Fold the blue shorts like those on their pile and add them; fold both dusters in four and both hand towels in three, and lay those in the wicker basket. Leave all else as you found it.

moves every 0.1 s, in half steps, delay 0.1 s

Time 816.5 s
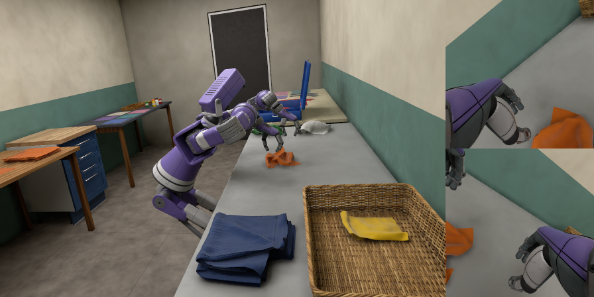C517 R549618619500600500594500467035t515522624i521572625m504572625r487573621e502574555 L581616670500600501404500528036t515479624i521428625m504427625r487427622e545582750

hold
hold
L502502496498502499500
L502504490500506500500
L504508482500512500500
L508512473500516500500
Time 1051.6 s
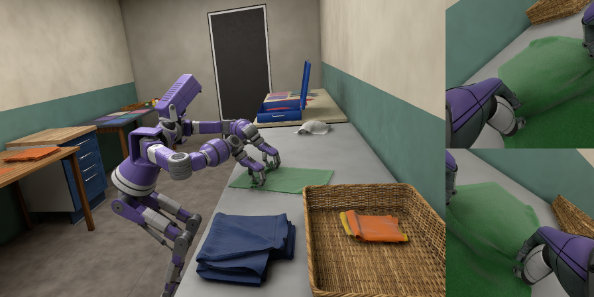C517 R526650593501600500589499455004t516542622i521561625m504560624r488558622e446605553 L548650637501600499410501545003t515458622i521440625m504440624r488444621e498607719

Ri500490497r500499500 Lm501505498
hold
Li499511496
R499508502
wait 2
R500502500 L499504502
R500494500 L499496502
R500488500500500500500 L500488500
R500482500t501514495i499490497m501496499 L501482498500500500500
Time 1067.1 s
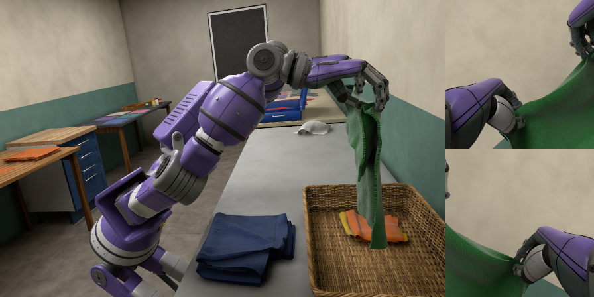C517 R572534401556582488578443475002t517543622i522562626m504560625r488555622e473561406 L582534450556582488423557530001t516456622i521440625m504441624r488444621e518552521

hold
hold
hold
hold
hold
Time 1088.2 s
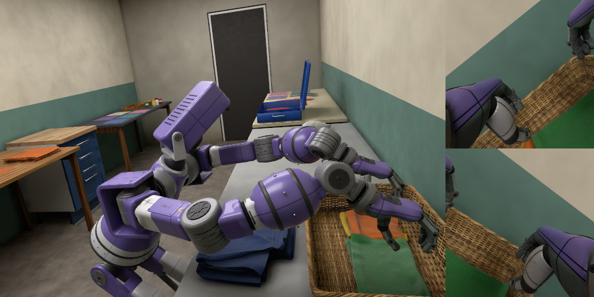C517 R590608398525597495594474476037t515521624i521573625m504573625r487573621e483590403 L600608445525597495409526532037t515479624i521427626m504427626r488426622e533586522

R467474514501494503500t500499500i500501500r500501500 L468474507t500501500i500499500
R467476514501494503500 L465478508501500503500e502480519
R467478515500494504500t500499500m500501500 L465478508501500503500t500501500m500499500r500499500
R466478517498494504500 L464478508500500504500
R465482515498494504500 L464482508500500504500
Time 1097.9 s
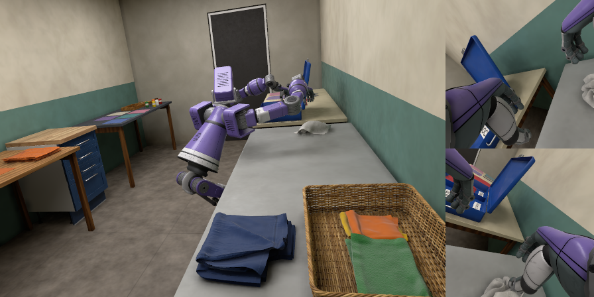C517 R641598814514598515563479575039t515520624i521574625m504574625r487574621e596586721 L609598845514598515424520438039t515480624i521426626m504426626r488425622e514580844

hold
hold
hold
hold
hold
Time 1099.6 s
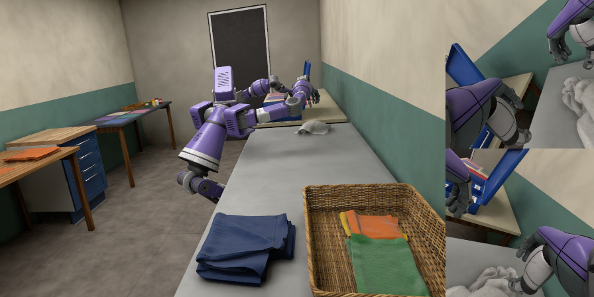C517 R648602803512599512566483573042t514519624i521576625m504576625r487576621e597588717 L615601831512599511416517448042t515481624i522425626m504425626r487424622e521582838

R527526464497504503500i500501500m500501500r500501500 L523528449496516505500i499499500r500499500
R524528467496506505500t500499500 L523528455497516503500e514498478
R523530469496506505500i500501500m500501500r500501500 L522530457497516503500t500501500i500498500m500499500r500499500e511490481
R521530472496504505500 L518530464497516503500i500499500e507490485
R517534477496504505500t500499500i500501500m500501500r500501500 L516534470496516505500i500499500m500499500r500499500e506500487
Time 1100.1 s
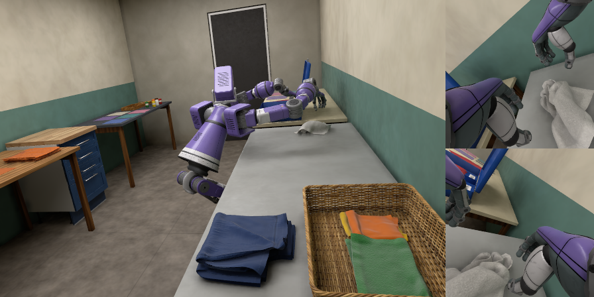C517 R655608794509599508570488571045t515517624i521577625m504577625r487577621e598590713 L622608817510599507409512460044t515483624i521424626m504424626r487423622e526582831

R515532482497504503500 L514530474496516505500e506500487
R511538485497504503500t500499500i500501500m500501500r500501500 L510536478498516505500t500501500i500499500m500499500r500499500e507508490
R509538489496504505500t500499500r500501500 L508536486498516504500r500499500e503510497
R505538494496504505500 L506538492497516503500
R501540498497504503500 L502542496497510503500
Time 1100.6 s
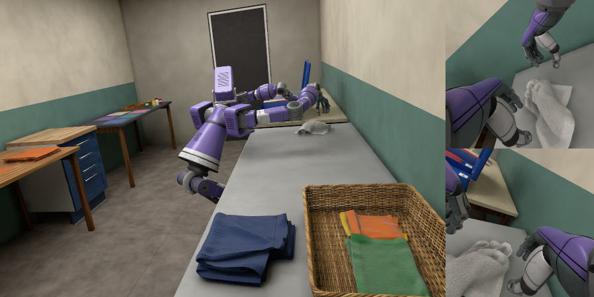C517 R659618789505600505573493568047t515516624i521578625m504578625r487578621e598593712 L625617811506600503404507474047t514484624i521422626m504422626r487422622e528583828

R500540500498502504500 L500544500498504504500
R500548500498500504500 L500548500500500504500
R502552501497500503500 L502550501498500504500
R502554501 L500554500498500504500
R502554501497500503500 L499554502498500504500
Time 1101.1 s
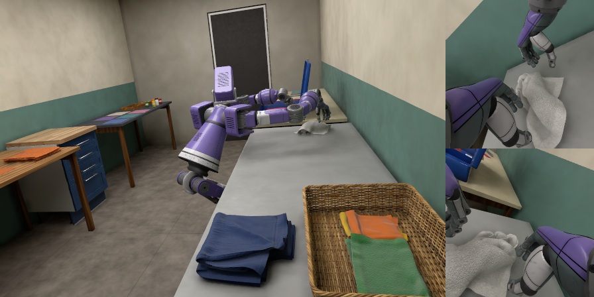C517 R659629789502600502574497567047t515516624i521578625m504578625r487578621e598598712 L625629810503600501402503478047t514484624i521422626m504422626r487421622e529590829

R500550500 L500550500
R500540500499500502500 L503540499501500503500
R500528500 L500528500
R500516500 L500516500e503500497
hold
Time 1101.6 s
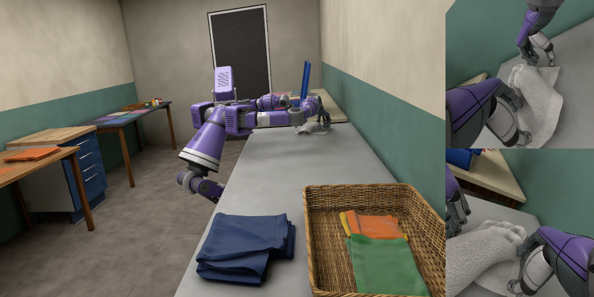C517 R659641789500600500574500567047t515516624i521578625m504578625r487578621e598602712 L625641810500600500402500478047t514484624i521422626m504422626r487421622e529596829

R500502500 L500500500
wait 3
L500500500
hold
R498500499
R495500496 L500502500t501501500i500499500m500499500
R493502492
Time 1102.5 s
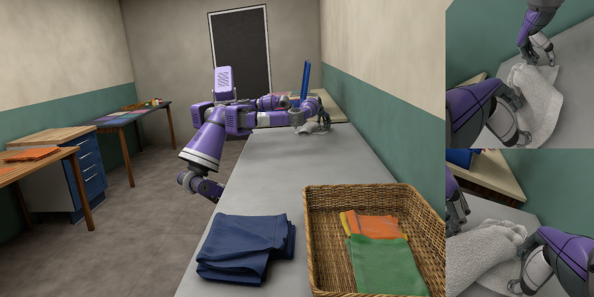C517 R659642789500600500574499567047t515516624i521578625m504578625r487578621e598602712 L625642810500600500402500478047t514484624i521422626m504422626r487421622e529595829

R491502491499500502500 L500504500499500502500r500499500
R489504491 L500504500t500501500
R489504491 L500506500
R491508491 L500508500
R495514496 L500508500
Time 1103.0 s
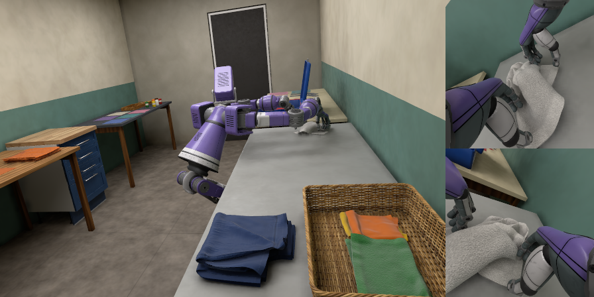C517 R656643786500600500574500567047t515516624i521578625m504578625r487578621e597603707 L625643810500600500402500478049t515485624i521421626m504421626r487421621e529596828

R497520497 L500510500498500499500
R499522497 L500510500
R500520500 L500512500
R502514501 L501512498
R505510504 L500512500
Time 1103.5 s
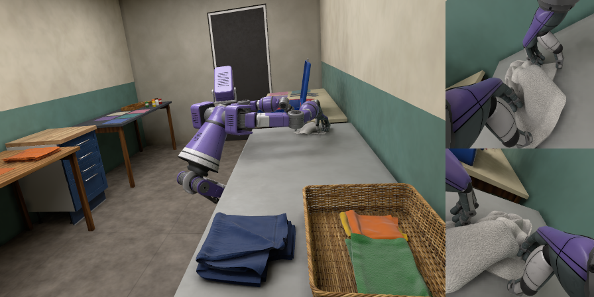C517 R656647786500600500574500567047t515516624i521578625m504578625r487578621e597605707 L625645810500600499402500478049t515485624i521421626m504421626r487421621e529598829

R509508509i500501500 L500510500
R513506510 L500510500
R512506512 L500508500
R509506509i500503500 L500506500
R506506505i500504501
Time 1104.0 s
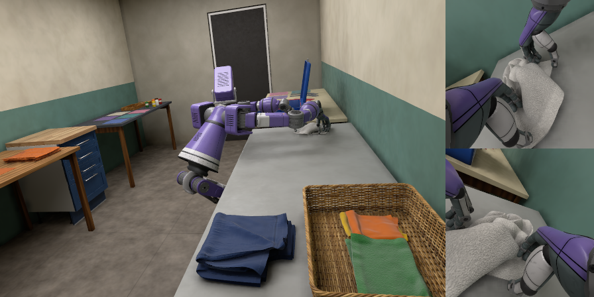C517 R658648788500600500574500568046t515516624i521576625m504578625r487578621e597605710 L625647810500600499402500479050t515485624i521421626m504421626r487421621e529599829

Rm501501500 L500504500
R501504503i500505501
L502504501i500501499
hold
hold
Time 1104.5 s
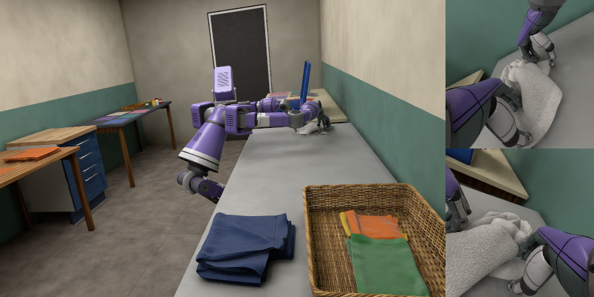C517 R659648788500600500574500568047t515516624i521578626m505579625r487578621e597605711 L625648810500600499402500478050t515485624i521421625m504421626r487421621e529599829

hold
Ri500504500
R502506501m499500500 Li500501501
L500504500
R500508500m499499500 L500506500
R500508500m500499500 L500508500
hold
R502510501 Li501501500
L501508503
hold
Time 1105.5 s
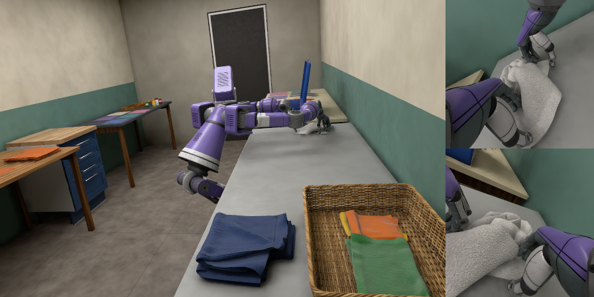C517 R659648788500600501574499568048t515516624i521578625m504578625r487578621e597605711 L625648810501600499402501478050t515485624i521420625m504421626r487421621e529599829

L500508500
Li500501500
R500510500 L500510500
hold
Rm501500500 Li499502500
L500508500
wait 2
R500508500t500501500i500501501r500498500 Li500502501
R501506498498500499500i500499500m500498500
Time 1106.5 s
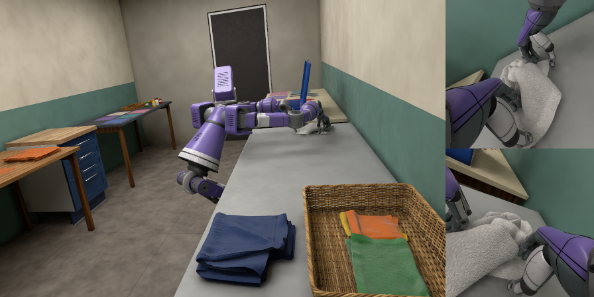C517 R659648788500600501574499568048t515516624i521578625m505578625r487578621e597605711 L625648810501600499402501479050t515485624i521421625m504421626r487421621e529600829

R501504498502500496500t500504500i500498500m500499500r500495500
R499502497504500495500t500502500i500498500m499498500r500498500
R499500497505500494500t500503500i500498500r500496500
R501498498507500490500t500509499i500494499m500497499r500497500
R503500499509500489500t500504500i500495500m500496500r500498500
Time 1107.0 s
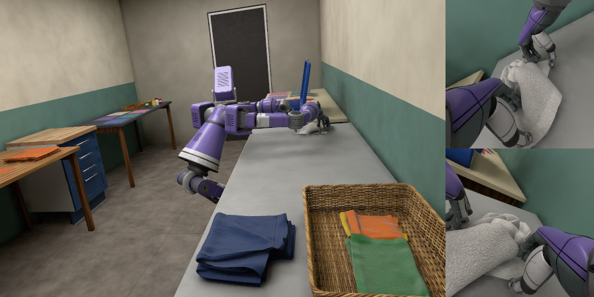C517 R659648788505600504574493567042t515519624i521576625m504576625r487574621e597606708 L625648810501600499402501479049t515485624i521421626m504421626r487421621e529599829

R504500500509500489500i500498500m500498500r500497500 Li500501499
R507502503509500489500t500507499i500495500m500496500r500497500
R506502505509500489500t500502500i500497500r500496500
R505504502509500489500t500502500i500496500m500496500
R504504502509500491500t500498500i500501500m500501500r500497500
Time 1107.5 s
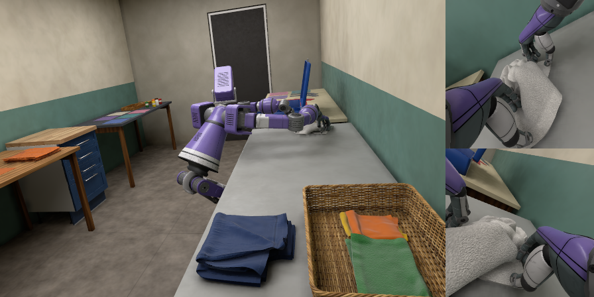C517 R660647789516598513572480566028t515527624i521569625m504571625r487569621e596608703 L625648810501600499402501479049t515485624i521421625m504421626r487421621e529600829

R502508501507500494500t500505500i500497500m500499500r500497500
R500510500t501513497i500493498m500497499 Li500501501
R500512500501500498500t502520494i500489497m500494498
Rt501515495i500490498m500494499r500498500
R502506501t500506499i500495500r500498500
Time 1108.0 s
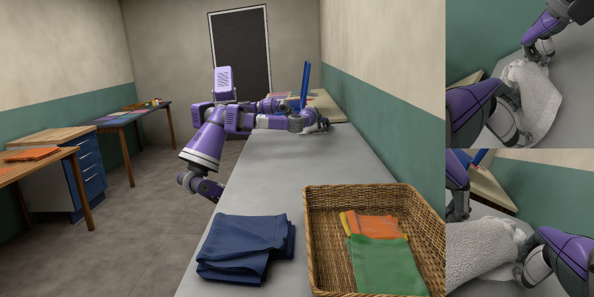C517 R661649789520596517571474565008t516541620i521561623m504567624r487565621e595610700 L625648810501600499402501479049t515485624i521421625m504421626r487421621e529600829

Rt499497502i500500501m500499501r500497500
Rt499494503r500497500
Rt499494503m500499501r500496500
Rt500494502i500502501
Rt500495502
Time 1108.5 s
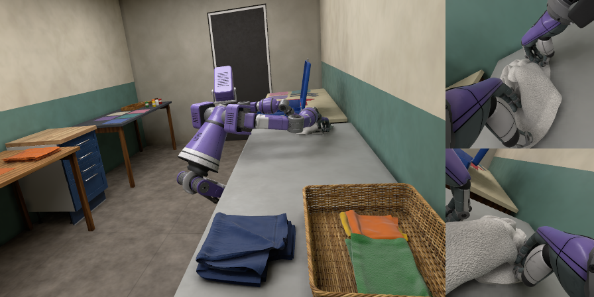C517 R661649789520596517571474565007t515539622i521559624m504564625r487561621e595610700 L625648810501600499402501479049t515485624i521421626m504421626r487421621e529599829

Rt500495502r500498500
Rt500495502
Li500501500
R500504500t500495501i500502501m500501500r500501500
R499504497t500494501m500500501r500503500
R496504494t500489502i500507501m500504501r500509500
R495504491499498502500t499491501i500504500m500502500r500507500
R493504486t499487502i500507500m500505500r500508500
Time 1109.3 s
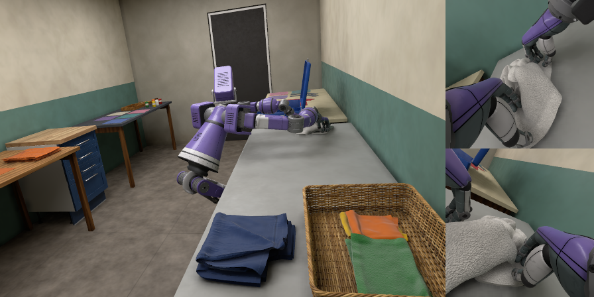C517 R660649788520596517571474565015t516535623i521564625m504565626r487564621e595610699 L625648810501600499402501479049t515485624i521421625m504421626r487421621e529600829

R492506483498500504500i500503500m500501500r500502500
R492506483498500504500t499485501i500505500m500504500r500504500
R491506485498498504500t499488501i500500501m500500499r500500501 Li500501500
R494508484497498503500t499483501i500503500m500504500r500504500
R496508485t500487501i500501500m500501500r500501500
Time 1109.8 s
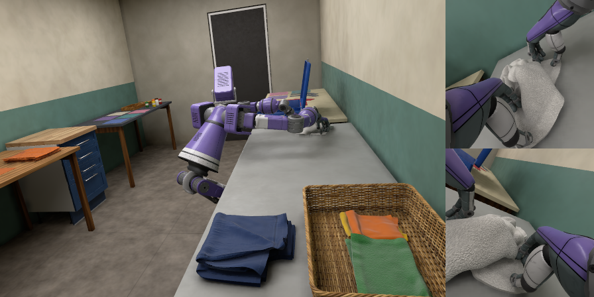C517 R658648785517597517571476567028t515526623i521570626m504569625r487569622e594609696 L625648810501600499402501479049t515485624i521421625m504421626r487421621e529600829

R496508489496498505500t499483501i500505499m500506500r500505500
R497510492494498508500t499487501i500501500m500502500r500502500
R499510493491498509500t500482500i500505500m500506500r500506500
R501510494491498509500t500487500i500502500m500502500r500502500
R500508496492498507500t500485500i500505500m500505500r500505500
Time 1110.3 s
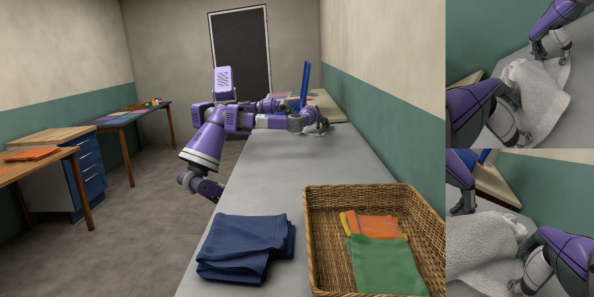C517 R657648782512598512571483568046t515514624i521574625m504575625r487575622e594608695 L625648810501600499402501479050t515485624i521421625m504421626r487421621e529600829

R499508497493498506500i500504500m500504500r500504500
R501506498494500504500
R501506498497500503500t500496500
Rt501500500i500498500m500499500r500498500
Rt501514500i500493499m500496499r500494500
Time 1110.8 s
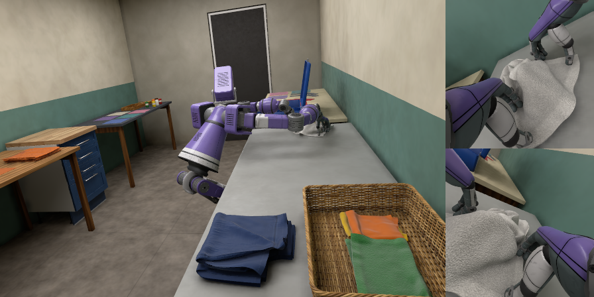C517 R656648782508599508571489570060t515504624i521579625m504579625r487580622e595607698 L625648810501600499402501479049t515485624i521421625m504421626r487421621e529600829

R502504501500500500500t501523499i500489499m500494499
Rt501526498i500489498m500493499r500495500
Rt499500500i500507501m500504501r500505500
Rt499490501
Rt499485501m500506501
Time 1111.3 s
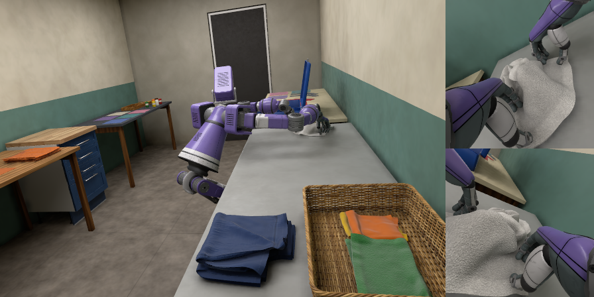C517 R656649782507599507571490570036t515523624i521573625m504576625r487576622e595607698 L625648810501600499402501479049t515485624i521421625m504421626r487421621e529600829

Rt500489501
Rt500492500
hold
Rt501496500
Rt501498500
hold
